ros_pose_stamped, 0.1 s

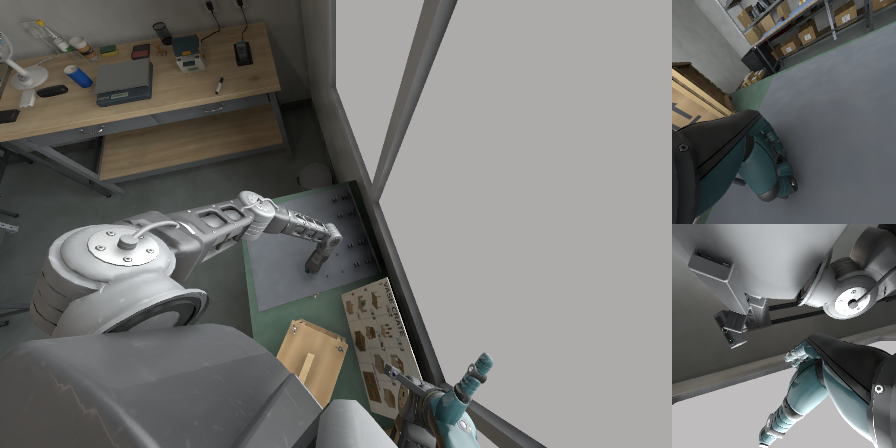R 255 -161 706, 67 20 72, -68 -23 70, 96, tips 15 -12 123, 21 106 124, 4 106 125, -13 107 122. L 270 243 5, 1 -2 -100, 99 12 0, 6, tips 19 -31 107, 18 -60 108, 7 -43 74, -10 -40 66. Base. Head 45 69. Camera 200 40 1013, 26 26 -93, 71 -71 0
right_pose: {position: {x: 0.2546, y: -0.1608, z: 0.7063}, orientation: {x: 0.228, y: 0.299, z: 0.752, w: 0.542}}
right_gripper: {position: 0.0960}
right_thumb: {thumb_x: 0.0149, thumb_y: -0.0121, thumb_z: 0.1230}
right_index: {index_x: 0.0211, index_y: 0.1057, index_z: 0.1242}
right_middle: {middle_x: 0.0039, middle_y: 0.1064, middle_z: 0.1253}
right_ring: {ring_x: -0.0125, ring_y: 0.1068, ring_z: 0.1216}
left_pose: {position: {x: 0.2704, y: 0.2434, z: 0.0048}, orientation: {x: 0.663, y: 0.748, z: -0.004, w: 0.007}}
left_gripper: {position: 0.0057}
left_thumb: {thumb_x: 0.0190, thumb_y: -0.0311, thumb_z: 0.1067}
left_index: {index_x: 0.0182, index_y: -0.0602, index_z: 0.1080}
left_middle: {middle_x: 0.0067, middle_y: -0.0434, middle_z: 0.0738}
left_ring: {ring_x: -0.0098, ring_y: -0.0404, ring_z: 0.0658}
base: {forward: 0.0000, left: 0.0000, turn_left: 0.000}
head: {pan: 0.784, tilt: 1.200}

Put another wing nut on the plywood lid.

right_pose: {position: {x: 0.2545, y: -0.1612, z: 0.7064}, orientation: {x: 0.227, y: 0.300, z: 0.752, w: 0.542}}
right_thumb: {thumb_x: 0.0149, thumb_y: -0.0120, thumb_z: 0.1231}
right_index: {index_x: 0.0211, index_y: 0.1056, index_z: 0.1242}
right_middle: {middle_x: 0.0039, middle_y: 0.1063, middle_z: 0.1253}
right_ring: {ring_x: -0.0126, ring_y: 0.1067, ring_z: 0.1216}
left_pose: {position: {x: 0.2698, y: 0.2407, z: 0.0046}, orientation: {x: 0.663, y: 0.748, z: -0.004, w: 0.007}}
left_gripper: {position: 0.0016}
left_thumb: {thumb_x: 0.0175, thumb_y: -0.0335, thumb_z: 0.1067}
left_index: {index_x: 0.0187, index_y: -0.0553, index_z: 0.1080}
left_middle: {middle_x: 0.0067, middle_y: -0.0434, middle_z: 0.0739}
left_ring: {ring_x: -0.0098, ring_y: -0.0402, ring_z: 0.0655}
base: {forward: -0.0001, left: -0.0002, turn_left: 0.000}
head: {pan: 0.782, tilt: 1.200}
